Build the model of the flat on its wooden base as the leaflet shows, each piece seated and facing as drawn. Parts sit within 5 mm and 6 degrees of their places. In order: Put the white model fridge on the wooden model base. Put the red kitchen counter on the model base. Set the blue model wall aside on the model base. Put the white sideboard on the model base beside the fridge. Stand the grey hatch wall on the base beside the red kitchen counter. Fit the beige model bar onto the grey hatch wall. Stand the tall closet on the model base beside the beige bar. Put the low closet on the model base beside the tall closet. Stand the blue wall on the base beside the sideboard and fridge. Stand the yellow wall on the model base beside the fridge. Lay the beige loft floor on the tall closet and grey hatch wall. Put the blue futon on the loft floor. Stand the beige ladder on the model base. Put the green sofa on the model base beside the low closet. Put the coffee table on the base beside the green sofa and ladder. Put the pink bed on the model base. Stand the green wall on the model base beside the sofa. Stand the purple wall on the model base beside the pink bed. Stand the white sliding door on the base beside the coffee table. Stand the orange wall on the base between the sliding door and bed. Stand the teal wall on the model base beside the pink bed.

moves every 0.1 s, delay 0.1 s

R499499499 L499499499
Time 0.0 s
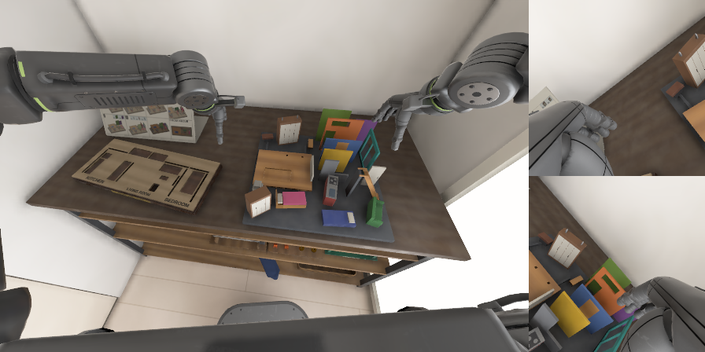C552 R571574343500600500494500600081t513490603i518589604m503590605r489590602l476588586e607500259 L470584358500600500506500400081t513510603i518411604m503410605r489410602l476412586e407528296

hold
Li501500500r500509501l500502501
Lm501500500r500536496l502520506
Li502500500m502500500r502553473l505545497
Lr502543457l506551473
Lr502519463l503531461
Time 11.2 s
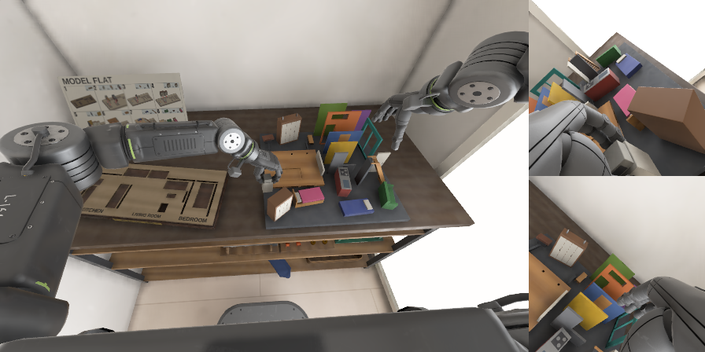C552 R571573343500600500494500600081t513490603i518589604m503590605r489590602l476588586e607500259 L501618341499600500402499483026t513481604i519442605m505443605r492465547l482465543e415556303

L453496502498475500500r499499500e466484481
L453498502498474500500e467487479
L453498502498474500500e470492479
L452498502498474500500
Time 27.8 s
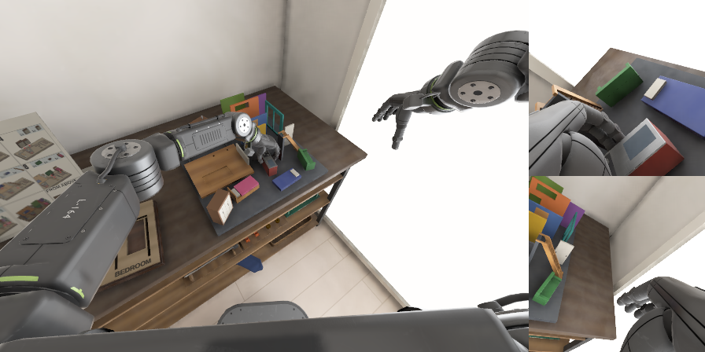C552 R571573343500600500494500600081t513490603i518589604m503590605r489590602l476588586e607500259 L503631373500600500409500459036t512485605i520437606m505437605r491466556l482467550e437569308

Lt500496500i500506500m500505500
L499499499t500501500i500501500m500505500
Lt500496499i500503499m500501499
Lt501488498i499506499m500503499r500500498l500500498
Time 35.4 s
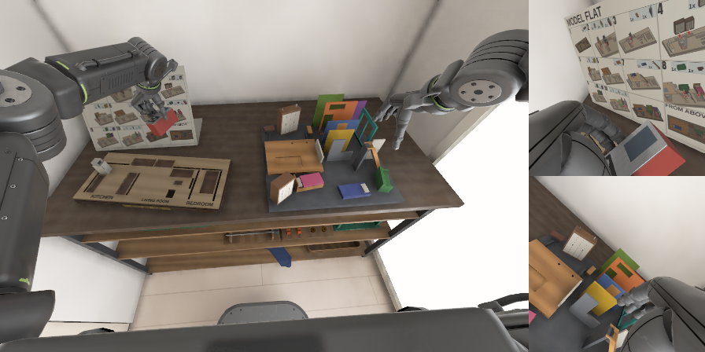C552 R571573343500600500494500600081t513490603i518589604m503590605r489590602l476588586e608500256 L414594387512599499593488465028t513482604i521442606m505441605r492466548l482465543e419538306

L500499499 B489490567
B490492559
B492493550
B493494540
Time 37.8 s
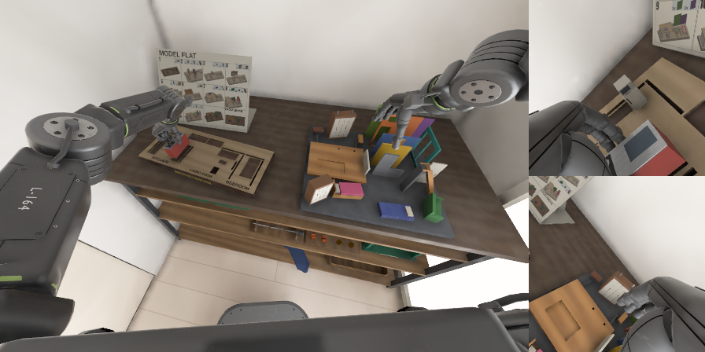C552 R571573343500600500494500600081t513490603i518589604m503590605r489590602l476588586e608500258 L416623388511599500593489465028t513482604i521442606m505441605r492466548l482465543e423555306

hold
hold
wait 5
L499501498
L499503498
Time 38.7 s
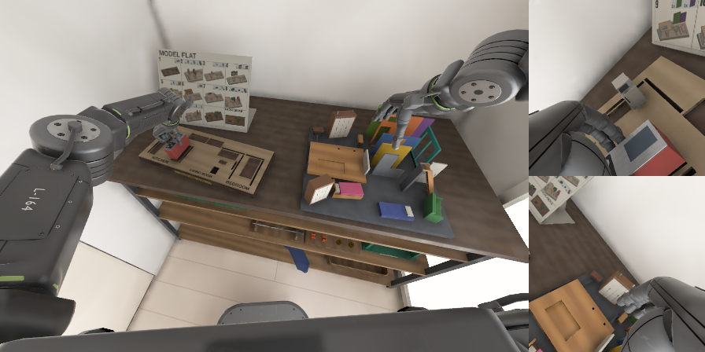C552 R571573343500600500494500600081t513490603i518589604m503590605r489590602l476588586e607500258 L416624388511599500593490465028t513482604i521442606m505441605r492466548l482465543e423556307

L499505498
L500506498
L500505498
L500505498
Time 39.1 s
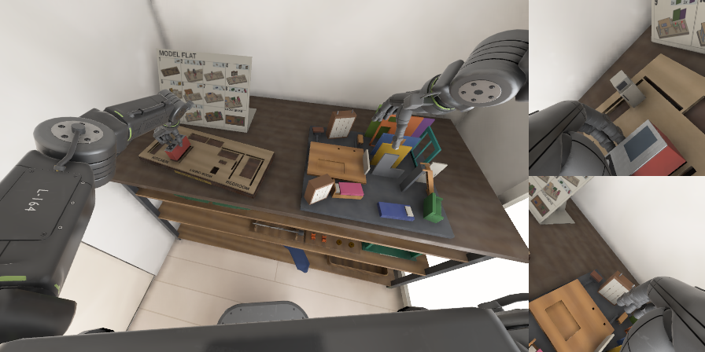C552 R571573343500600500494500600081t513490603i518589604m503590605r489590602l476588586e608500258 L416625388511599500593490465028t513482604i521442606m505441605r492466548l482465543e424557307

L498503497500500501500
L498503496500500503500
L501504497501500508500e510501503
L504506497501500511500
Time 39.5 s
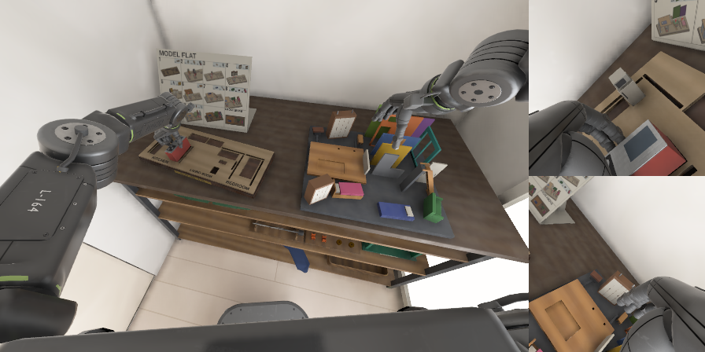C552 R571573343500600500494500600081t513490603i518589604m503590605r489590602l476588586e608500258 L415627388509600500593491465028t513482604i521442606m505441605r492466548l482465543e424558307

L506505498501500510500
L504502498500499507500
hold
L500500498
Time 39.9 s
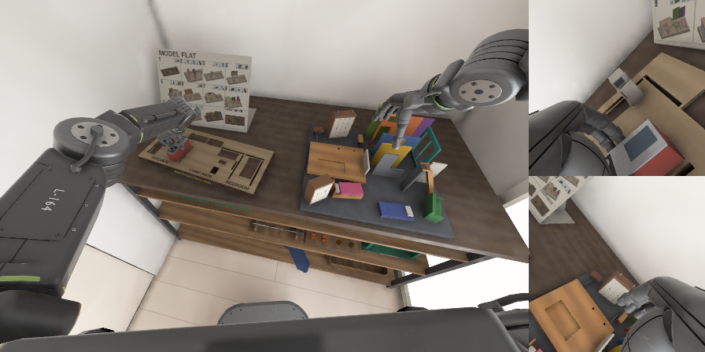C552 R571573343500600500494500600081t513490603i518589604m503590605r489590602l476588586e607500258 L416628388500600501594501466028t513482604i521442605m506441605r492466548l482465543e427558308

hold
hold
Lt501486497i498508498m500507498r500499500
Lt500495499i499503499m500502499
Lt500501500i500499500m500499500r500501500
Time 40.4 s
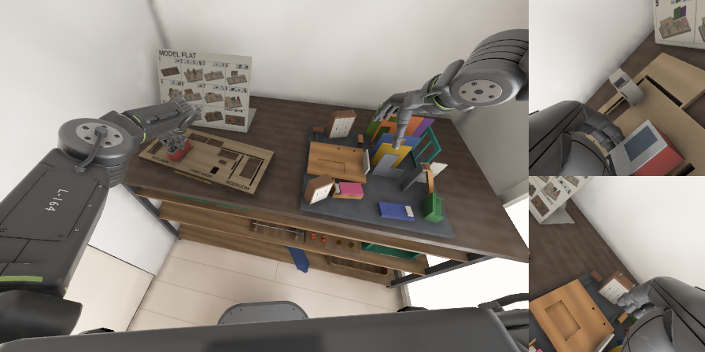C552 R571573343500600500494500600081t513490603i518589604m503590605r489590602l476588586e607500258 L416628388499600500594501466029t513483604i520441605m506441605r492465548l482465543e429559308

Lt500501500m500499500r500501500
Lt500502500i500498500m500498500
Lt500502500i500498500m500498500
Lt500505500i500493500m500495500r500500501l500500501
Lm500494500l500501503
Lt500503500r500499504
Lr500500504l501502503
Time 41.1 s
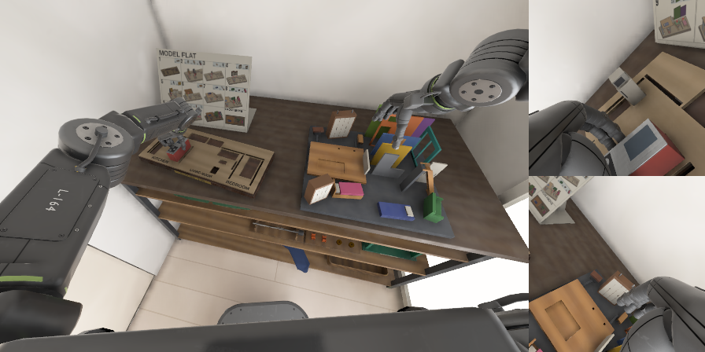C552 R571573343500600500494500600081t513490603i518589604m503590605r489590602l476588586e607500258 L416628388499600500594501466041t513488604i520434606m506435605r492466549l481466544e429559308

L499498498l501501503
L499491498l501501502
L499481498500501500500r500500502
L500467495500502500500l500500501
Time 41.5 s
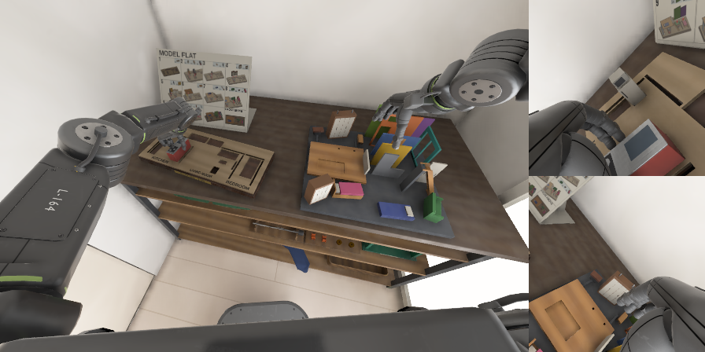C552 R571573343500600500494500600081t513490603i518589604m503590605r489590602l476588586e607500258 L416628388499600500594501466044t513489604i520433606m506433605r492466553l482468548e428558308

L499455491500505500500t500502500i499498500m499498500r500500502l500500501
L500453481500511499500r500500502e460452485
L499457470500517499500i500498500l500500501
L500463462500522499500m500499500
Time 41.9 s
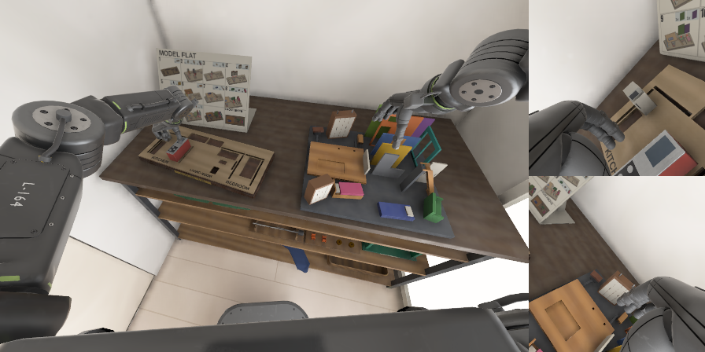C552 R571573343500600500494500600081t513490603i518589604m503590605r489590602l476588586e607500258 L416617386498600501592502462046t513490604i520432606m505431605r492466555l482468549e421548306

L500468457499524499500
L500470456499525499500
L501471456499526499500
L501471456499526499500
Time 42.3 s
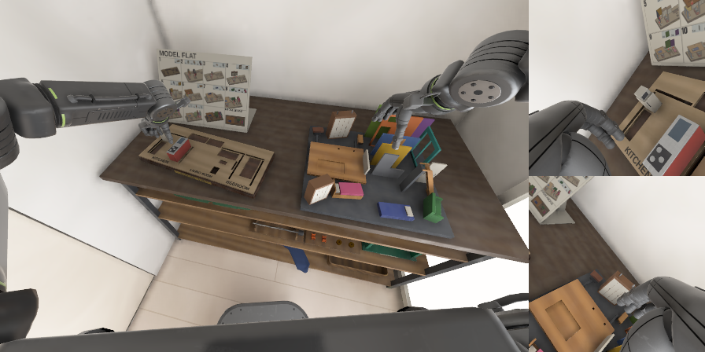C552 R571573343500600500494500600081t513490603i518589604m503590605r489590602l476588586e608500259 L416606375499600501581502441048t512491604i520431606m505430605r492466556l482468550e404535296

L501471457499526499500e457491455
L501471457499526499500
L501471457499526499500
L501471457499526500500
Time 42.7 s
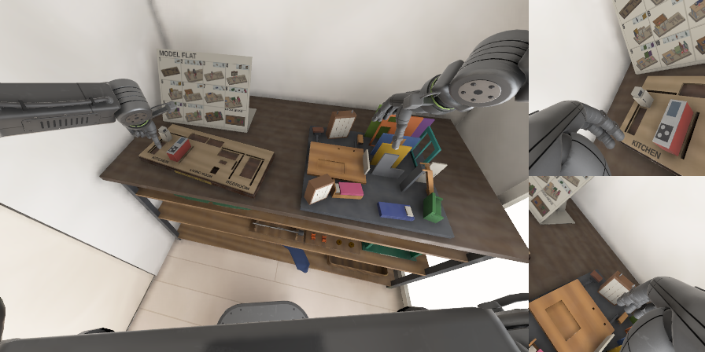C552 R571573343500600500494500600081t513490603i518589604m503590605r489590602l476588586e608500259 L416597362500600501562501421048t512491604i520431606m505430605r492466556l482468550e390530282

L501471457499526500500e467510451
L501471457499526500500
L500471457499526500500
L499470457499526500500
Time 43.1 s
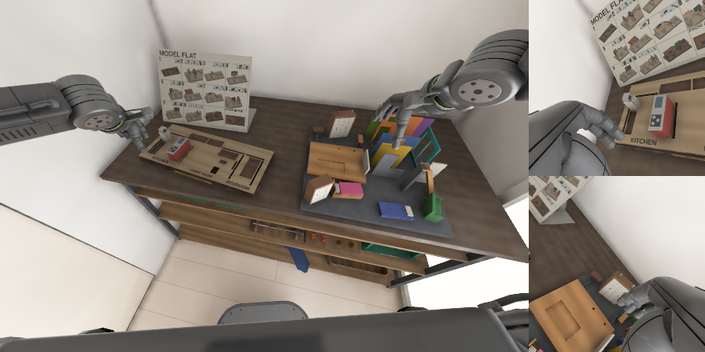C552 R571573343500600500494500600081t513490603i518589604m503590605r489590602l476588586e608500259 L417589349500600501538501408048t512491604i520431606m505430605r492466556l482468550e380532267

L500471457499526500500
L500471458499525499500
L501472459499525499500
L501475464500522499500
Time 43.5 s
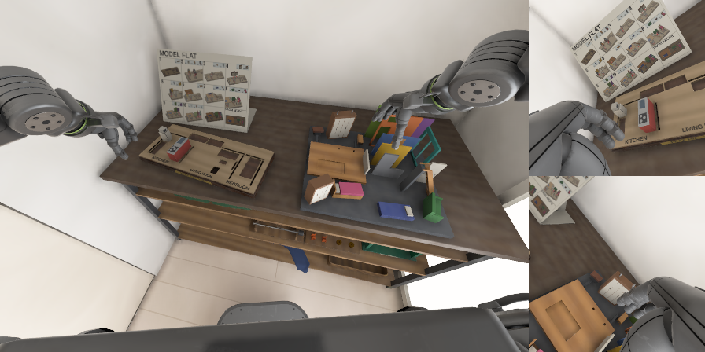C552 R571573343500600500494500600081t513490603i518589604m503590605r489590602l476588586e608500259 L417580336500600500512500401048t512491604i520431606m505430605r492466556l482468550e373537252

L500479470500519500500
L500486479500513500500
hold
L500497494499503500500
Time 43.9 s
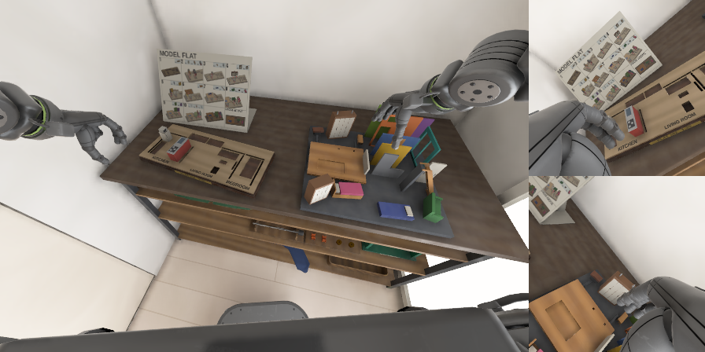C552 R571573343500600500494500600081t513490603i518589604m503590605r489590602l476588586e608500259 L417573327500600501491501400048t512491604i520431606m505430605r492466556l482468550e371543243

hold
L500499499
hold
hold
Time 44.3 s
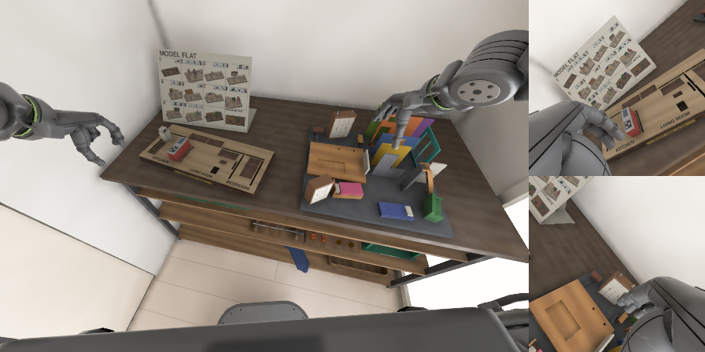C552 R571573343500600500494500600081t513490603i518589604m503590605r489590602l476588586e608500259 L417572325500600500488500401048t512491604i520431606m505430605r492466556l482468550e371543242

Rr500499500
Ri501500500m501500500r500483501l501493503
Ri502500500r501456489l503469505
Rm502500500r502448464l506449488
Rr502465456l505455464
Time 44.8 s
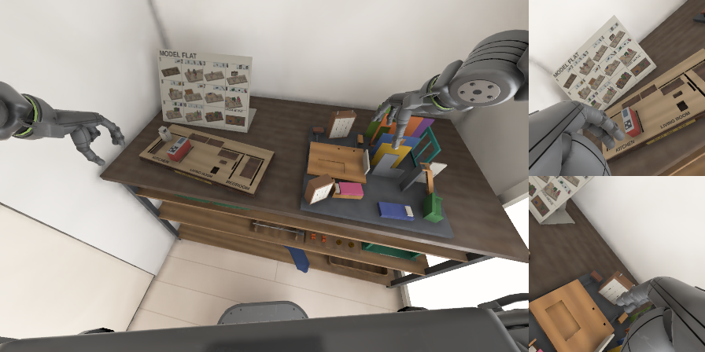C552 R571573343500600500494500600081t513490603i519589604m504590605r490556598l478566591e608500259 L417572325500600500488500401048t512491604i520431606m505430605r492466556l482468550e371543242

Rr501488467l504479461
Rl500497477
Rr500500496
hold
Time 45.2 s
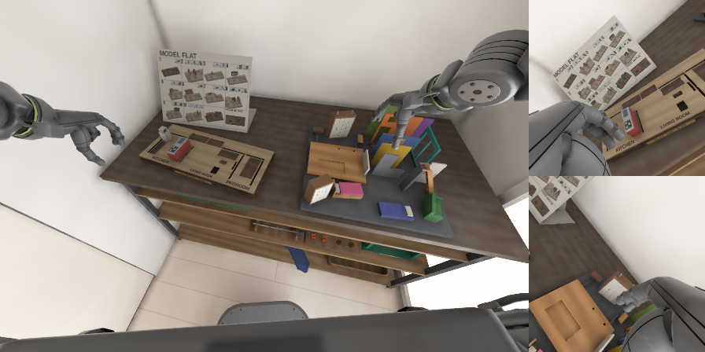C552 R571573343500600500494500600081t513489603i520589604m505590605r491533557l482533552e608500259 L417572325500600500488500401048t512491604i520431606m505430605r492466556l482468550e371543242

R503498499500501500500r500500499l500500498
R510496500501502500500
R521492500503505501500
R534488500504508501500
R546486499506512502500e520518474
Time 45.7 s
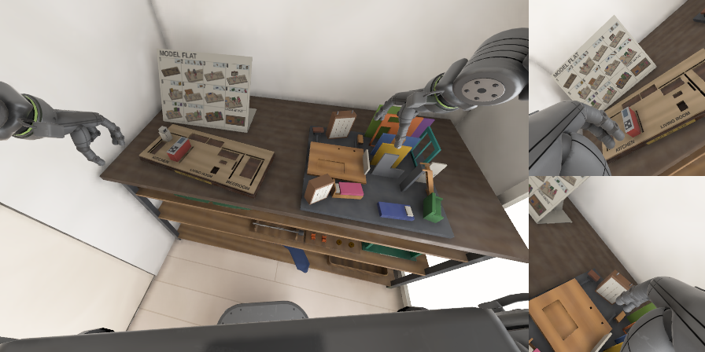C552 R573572343500600501496499600081t513489603i520589604m505590605r491533556l482533550e609501258 L417573325500600499488500401048t512491604i520431606m505430605r492466556l482468550e371543242

R556486497506514503500e525525469
R562489494506515505500e528534466
R565494492505516507500e529541467
R562503492504516509500e529549470
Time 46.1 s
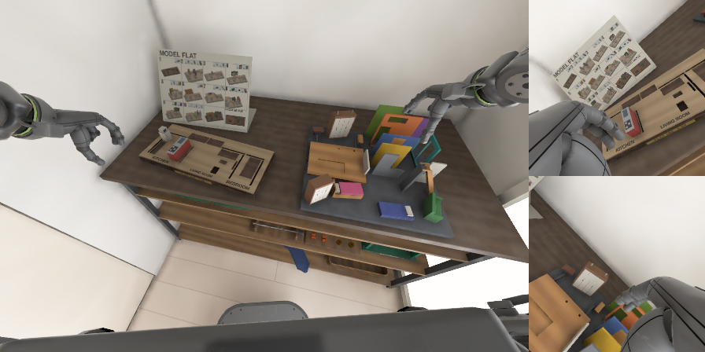C552 R589568343497600507510493599081t513489603i520589604m505590605r491533556l482533550e616508249 L417572325500600500488500401048t512491604i520431606m505430605r492466556l482468550e371543242

R555512493503514510500e528558478
R543522497501511511500e525564488
R528529503499506511500e521568500
R511533512498502510500e516569514
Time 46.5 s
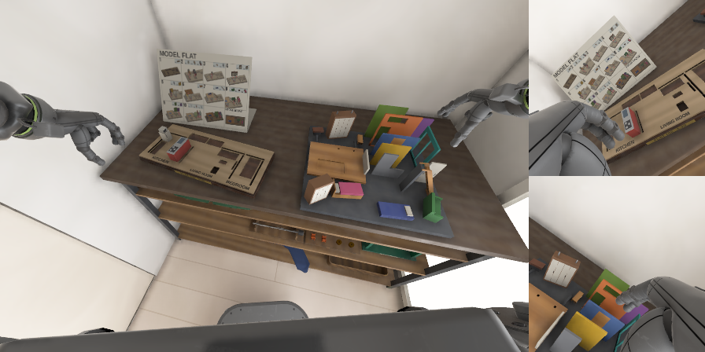C552 R606570341487598512526491596081t513489603i520589604m505590605r491533556l482533550e624524240 L417572326500600500488500401048t512491604i520431606m505430605r492466556l482468550e371543242

R493533520497497508500e511565529
R477528528496493505500
R464521534496489502500
R456512537496487499500e492532556 Le501500500
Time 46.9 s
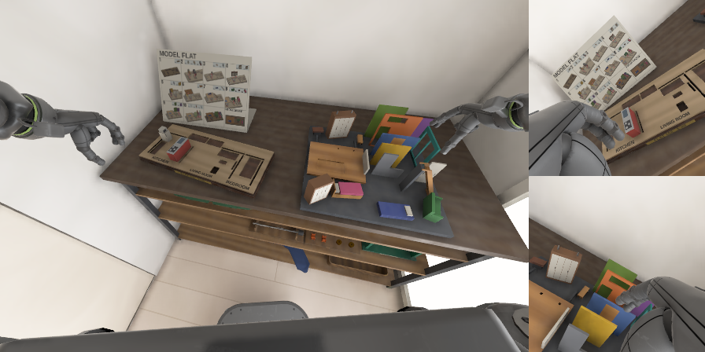C552 R607580346477597510526497596081t513489603i520589604m505590605r491533556l482533550e628544246 L417572326500600500488500401048t512491604i520431606m505430605r492466556l482468550e370543242

R452503537497485495500e488520558
R451493535498485492500e484506558
R453486532499485488500e482495554 Le501500501
R458480528499487487500e481487548 Le501500501
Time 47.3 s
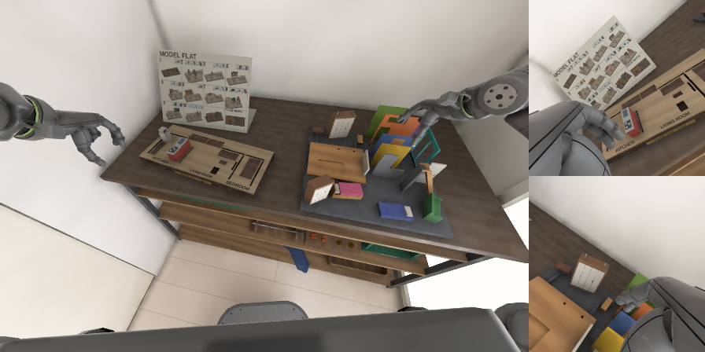C552 R594583357479598502512501599081t513489603i520589604m505590605r491533556l482533550e625553263 L417573325500600499488499401048t512491604i520431606m505430605r492466556l482468550e370544242

R465477523500489486500e481483541
R472477518501491487500e483483533
R479480513501493489500e486482524
R486484509501495492500
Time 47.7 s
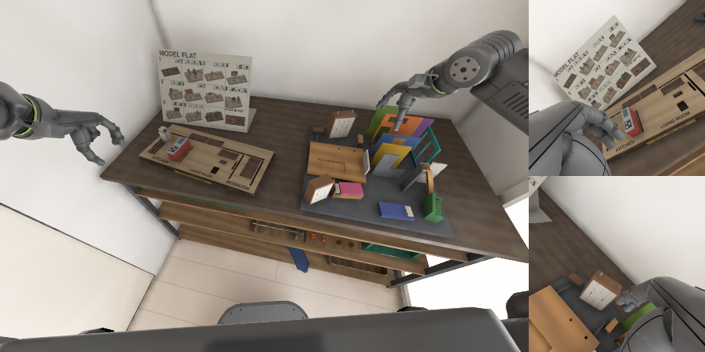C552 R583577365492600499499501600081t513489603i520589604m505590605r491533556l482533550e620549276 L417572325500600500488500401048t512491604i520431606m505430605r492466556l482468550e371543242

R491489505501497495500
hold
hold
hold
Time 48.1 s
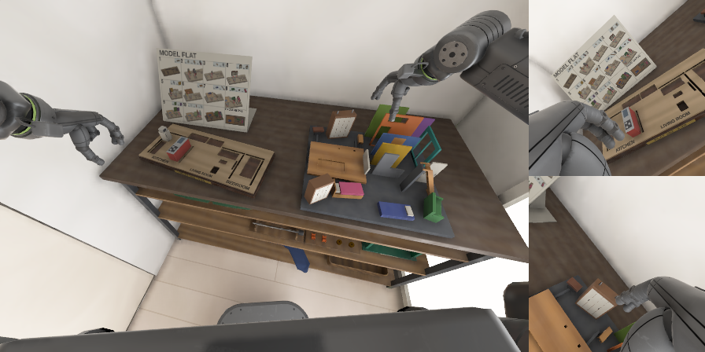C552 R579573368500600500494500600081t513489603i520589604m505590605r491533556l482533550e617545280 L417572325500600500488500401048t512491604i520431606m505430605r492466556l482468550e371543242

hold
hold
hold
R500499498
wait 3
R504509510t500502500i500496501m500498500
R507520522t500507501i500490501m500493500
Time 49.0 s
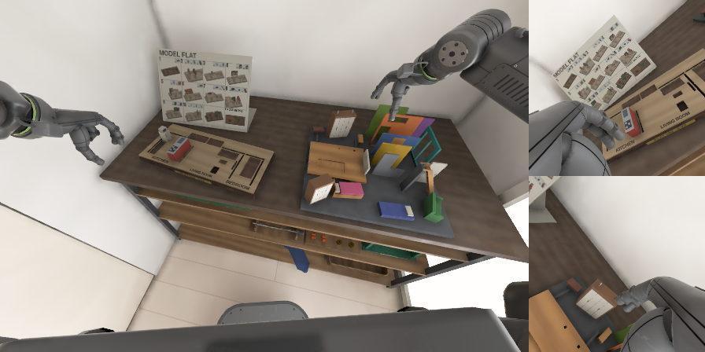C552 R579573368500600500494500600081t513489603i520589604m505590605r491533556l482533550e617545280 L417572325500600500488500401048t512491604i520431606m505430605r492466556l482468550e371543242

R511533535t500512501i500486501m500488500
R514541543t500515501i500488500m500488500
R516544546t500513500i500489500m500488500
R516544546t500512500i500489500m500488500
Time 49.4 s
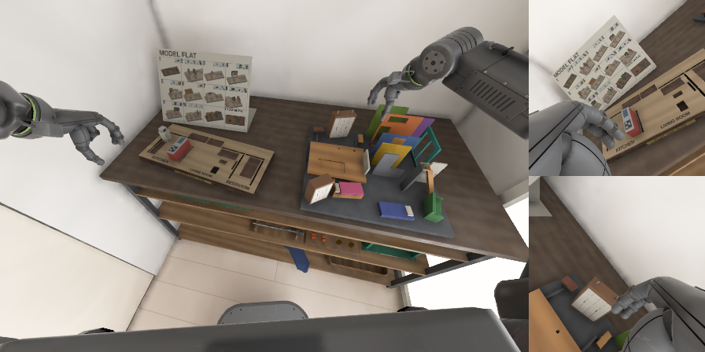C552 R582582379499600499494501600059t513504605i520573606m505577605r491533556l482533550e614547286 L417572325500600500488500401048t512491604i520431606m505430605r492466556l482468550e371543242

R514539540501500499500t500513500i500489500m500488500
R512533532t500512500i500488500m500488500
R508522521t500510500i500494500m500488500
Rt500503500i500494500m500495500
